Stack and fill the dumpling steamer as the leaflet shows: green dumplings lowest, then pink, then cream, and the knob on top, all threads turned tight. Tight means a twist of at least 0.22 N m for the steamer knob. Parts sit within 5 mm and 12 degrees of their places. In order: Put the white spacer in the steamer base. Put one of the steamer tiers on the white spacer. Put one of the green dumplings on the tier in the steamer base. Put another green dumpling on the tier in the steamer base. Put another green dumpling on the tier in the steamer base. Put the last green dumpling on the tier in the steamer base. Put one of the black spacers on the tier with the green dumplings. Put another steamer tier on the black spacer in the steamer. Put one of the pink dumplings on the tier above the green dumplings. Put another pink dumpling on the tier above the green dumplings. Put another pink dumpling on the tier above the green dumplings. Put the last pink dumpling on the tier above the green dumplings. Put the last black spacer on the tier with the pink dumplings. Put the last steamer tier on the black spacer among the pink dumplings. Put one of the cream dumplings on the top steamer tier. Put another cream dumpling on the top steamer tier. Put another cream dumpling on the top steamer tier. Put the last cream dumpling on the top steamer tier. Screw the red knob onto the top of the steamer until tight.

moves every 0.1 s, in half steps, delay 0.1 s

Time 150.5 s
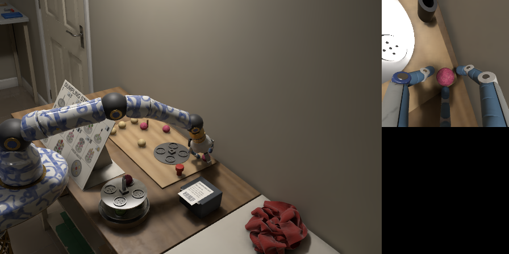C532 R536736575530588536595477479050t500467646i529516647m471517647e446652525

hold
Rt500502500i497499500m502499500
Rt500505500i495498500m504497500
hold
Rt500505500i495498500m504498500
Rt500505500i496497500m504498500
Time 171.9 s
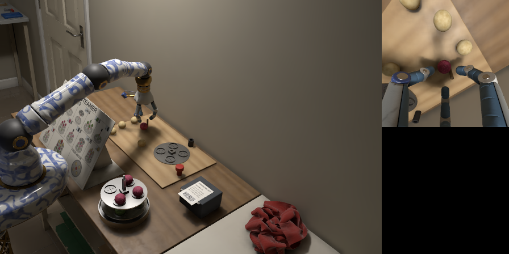C532 R461724630502600505549495587050t500467646i528516646m471516647e423642557

hold
hold
hold
R498516500
R498532500
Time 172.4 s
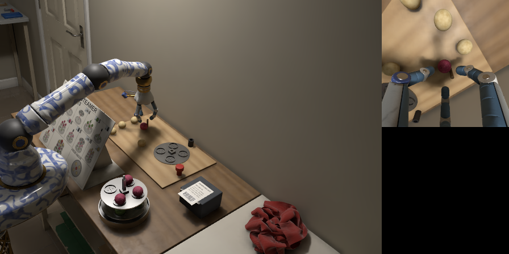C532 R462724630502600505549495587050t500467646i528516646m471516647e424642557

R498544500
R500546498
R500538498
R500526500
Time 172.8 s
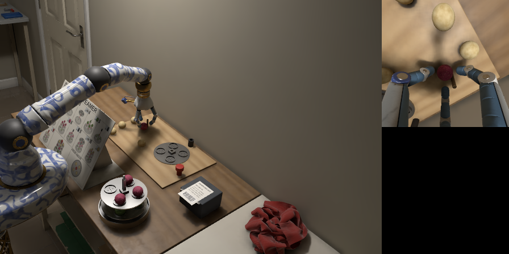C532 R461734630502600505549495587050t500467646i528516646m471516647e425646559

R500514500
hold
R500498500
hold
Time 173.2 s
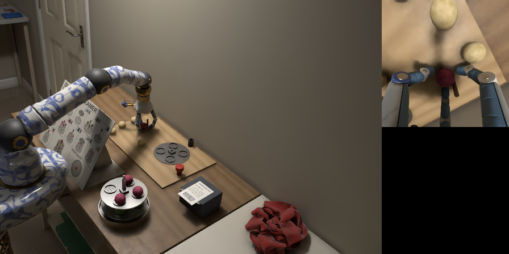C532 R461736630502600505549495587050t500467646i528516646m471516647e425647559

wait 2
Rt500504500i496498500m505498500
hold
Rt500504500i496498500m505498500
Rt500504500i496498500m504497500
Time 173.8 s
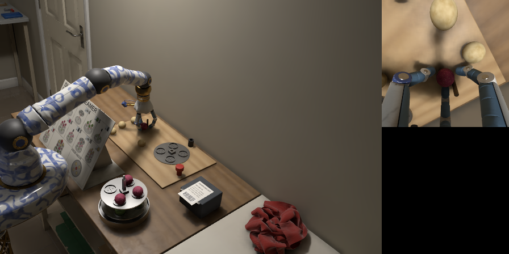C532 R461736630502600505549495587043t500470646i526515646m475515647e425647559

Rt500504500i496498500m504497500
Rt500504500i496498500m504497500
Rt500504500i496498500m505497500
Rt500501500i498499499m502499499
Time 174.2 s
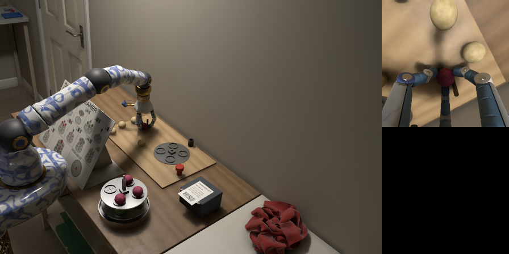C532 R461736630502600505549495587035t500474647i522513647m479512647e425647559

Rt500504498i494497497m506496497
Rt500505498i493496497m507496496
hold
R500496500
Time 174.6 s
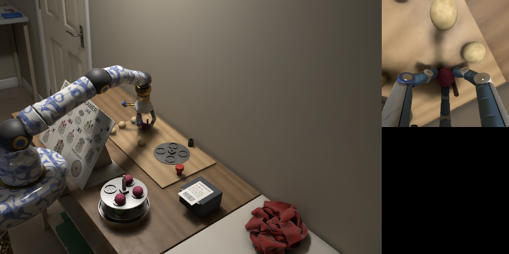C532 R461736630502600505549495587033t500475646i521512646m480511646e425647559

R500484500m506497498
R500464500
R500440496
R500416494
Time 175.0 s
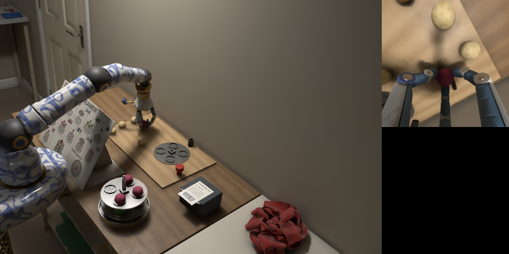C532 R462729630503600505549494587032t500475646i521512646m480511646e424643558

R503400484
R509396469498496500500e497448466
R512406449498492500500
R517420431500490502500
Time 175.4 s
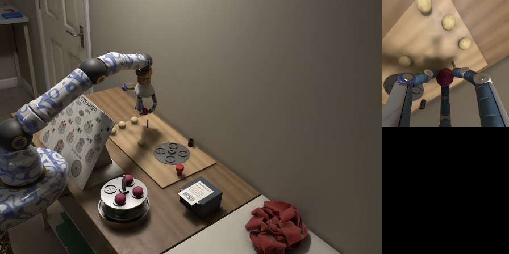C532 R463708624503600505546494588032t500476646i521512646m480511646e423631550

R521434417500490502500
R524450406498488500500
R524464400498486500500
R524472396498486502500
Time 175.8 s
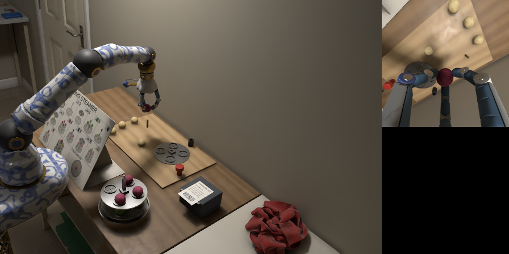C532 R467698607503600505539494592031t500476646i521512646m480511646e422621539

R526474396498486502500
R526474396500486502500
R522474393500486502500
R519474393498486502500e483472432
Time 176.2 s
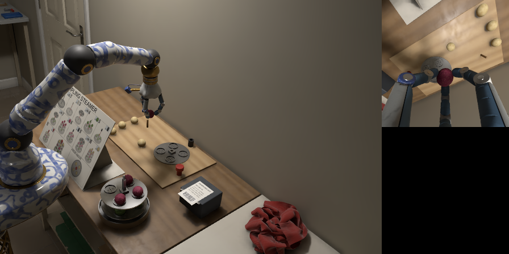C532 R473691582502600506528494596031t500476646i521512646m480511646e419610520

R512474395498486502500
R504474394498486500500
R494474393498484500500
R484472396498484502500
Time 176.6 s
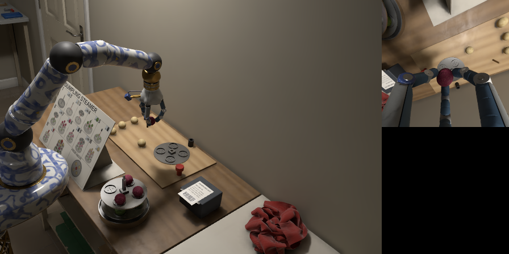C532 R474687563502600506519494598031t500476646i521512646m480511646e414605510

R474472398498486502500
R466474399500486502500
R458474400500486502500
R453474404498486502500
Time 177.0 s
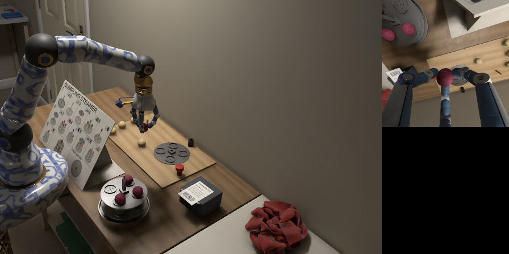C532 R467680538501600506507494600031t500476646i521512646m480511646e396596500

R451474404498486502500
R451474404498486502500
R451476406500486502500
R451484404500484502500
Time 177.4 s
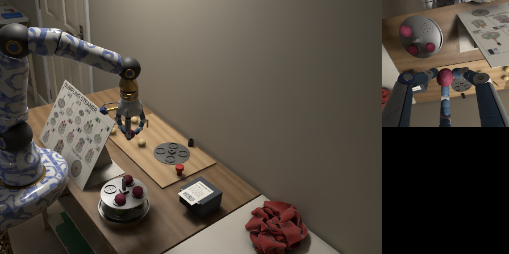C532 R457675518500600506497494600031t500476646i521512646m480511646e379591503

R451504406498480502500
R455530412498478502500
R465560431498478502500
R478584452498476500500
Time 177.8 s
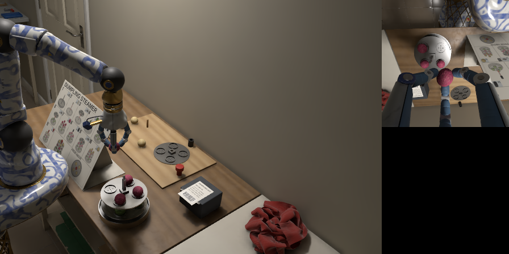C532 R449679501499600506484494598031t500476646i521512646m480511646e372591506

R488598475498478500500
R495600490498482500500
R498586498498484500500
R500566500500488500500
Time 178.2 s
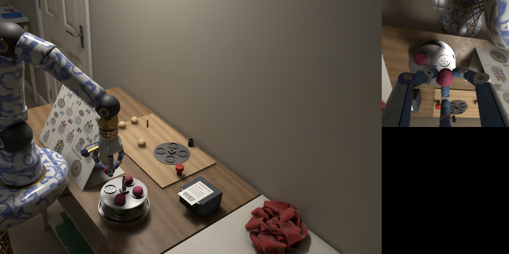C532 R446702496498600505468495594031t500476646i520512646m480511646e381592499

R500540502500494500500
hold
R500502502
hold
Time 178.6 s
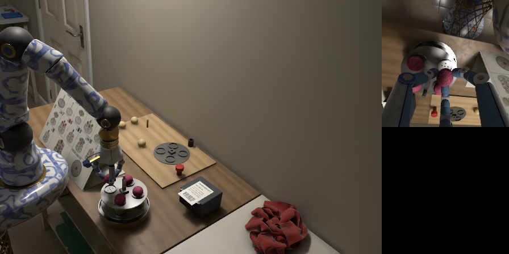C532 R446707496498600505465494594031t500476646i520512646m480511646e385592497

hold
R500522500e511504483
R498542500
R500544498
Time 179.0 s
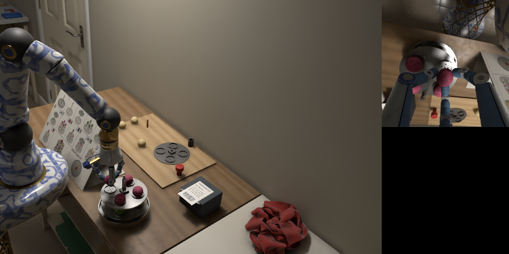C532 R446710497498600505465495594031t500476646i520512646m480511646e386593495

R500534500
R498518500
R498506500
R500500500
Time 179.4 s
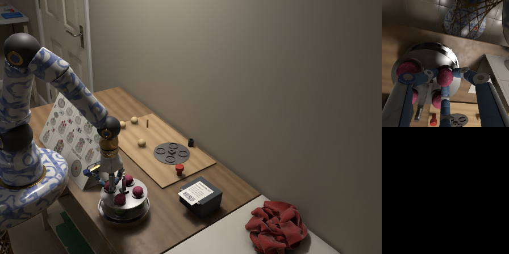C532 R446716496498600505465494594031t500476646i520512646m480511646e391595492

hold
Ri497498499m504498499
Rt500501500i499499500m501499500
R500498500t500499500i501500500m499500500
Rt500498500i501501500m499501500
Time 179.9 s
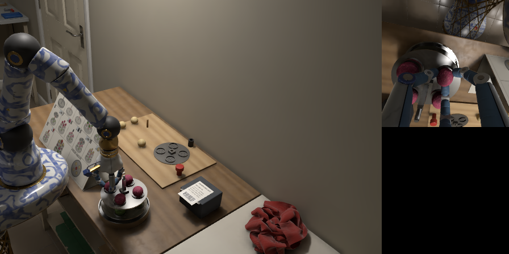C532 R446716496498600505465494594033t500475646i521512646m479511647e391595492

Rt500498500i502501500m498501500
Rt500498500i502501500m498501500
Rt500495500i505503500m494503500
Rm495503500
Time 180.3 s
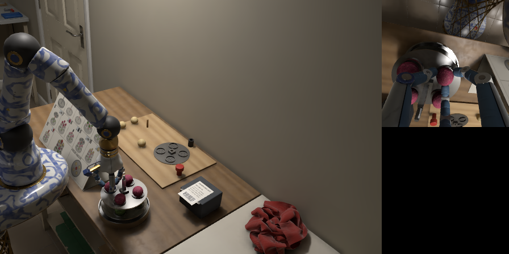C532 R446716496498600505465494594038t500472646i524513646m477513647e391595492

Rt500496500
Rm498502500
R500496500i501501500
R500478500m499501500
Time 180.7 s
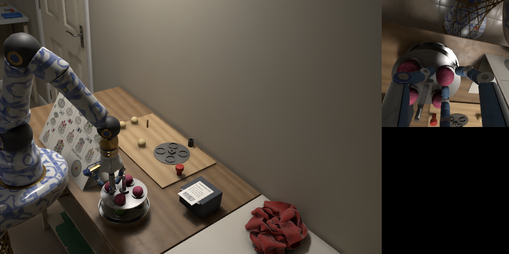C532 R446716496498600505465494594047t500468646i527515646m473516647e390595492

R502456502
R507432513500504498500
R516418523500508498500
R531426545502514498500
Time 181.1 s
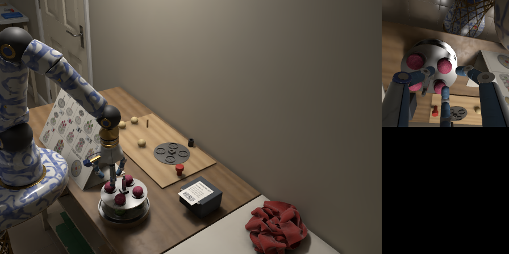C532 R448702499499600505468495595048t500468646i527516646m472516647e382592498

R547448566504522498500
R558478581506528496500
R561502587506528496500
R561516587506528494500
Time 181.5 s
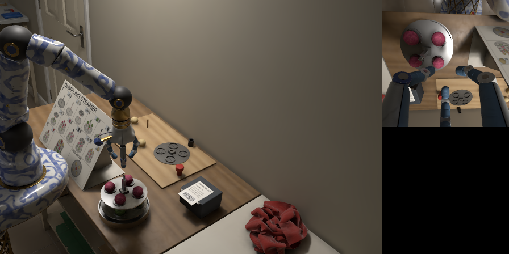C532 R459696515503600507485493599048t500468646i527516646m472516647e387593498

R561522589506530494500
R561524589508530495500
R561526587508528495500
R561526585508528495500
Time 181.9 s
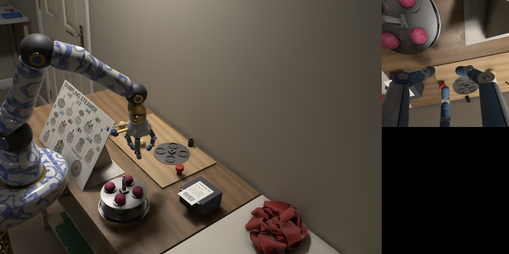C532 R470700531507599510504489599048t500468646i527516646m472516647e399597498

R559524587508530495500
R559524587508530495500e562536529
R561526587508530495500
R561526587508528495500
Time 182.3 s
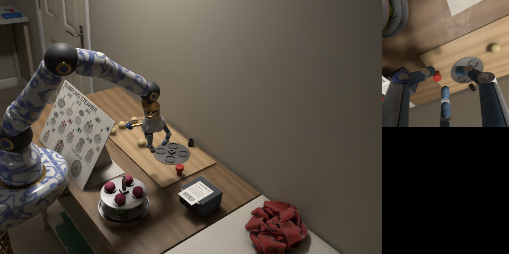C532 R483705550511598513525484596048t500468646i527516646m472516647e413604503

R561524587508528495500
R559524587510528495500
R561526587510528495500
R561526587510530495500
